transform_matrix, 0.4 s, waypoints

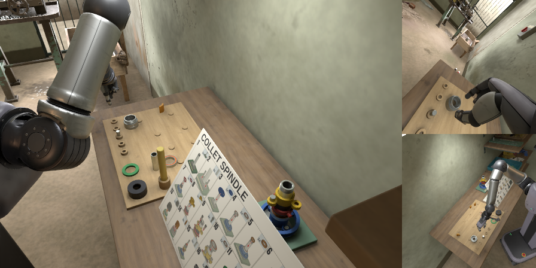R 513 -16 192, 0 0 -100, 95 30 0, 18, tips 12 18 105, 12 60 106, 6 37 62, -8 34 55. Base. Camera -279 -522 730, 76 17 -62, 21 -98 -1
matrix: -0.303 0.953 -0.001 0.513 0.953 0.303 0.003 -0.016 0.003 -0.001 -1.000 0.192; gripper: 0.018; thumb: 0.012 0.018 0.105; index: 0.012 0.060 0.106; middle: 0.006 0.037 0.062; ring: -0.008 0.034 0.055
base: 0.000 0.000 0.000

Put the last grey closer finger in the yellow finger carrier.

matrix: -0.537 0.844 -0.004 0.513 0.844 0.537 0.002 -0.017 0.004 -0.002 -1.000 0.083
